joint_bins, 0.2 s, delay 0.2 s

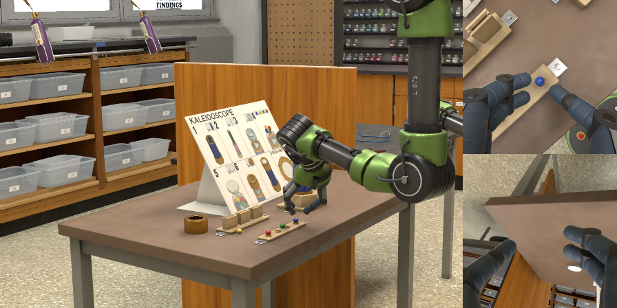R joints 18 -21 125 -51 -65 -90, 408 -429 103, 46 -29 -84, 9 96 -28, 52, tips 0 -35 145, 12 34 146, -12 34 146. L joints -8 -8 112 38 -100 50, 462 80 54, 47 -19 -86, -67 -72 -21, 20, tips 0 19 145, 12 -18 147, -12 -18 147. Torso joints 669. Base. Camera -581 1553 540, 64 -74 -19, -76 -65 -2

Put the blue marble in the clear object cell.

128 128 128 128 128 128 107 128 128 128 128 128 128 128 128 128 127 130 122 128 132 126 41 128 128 128 128 128 128 128 128 128 128 128 128 128
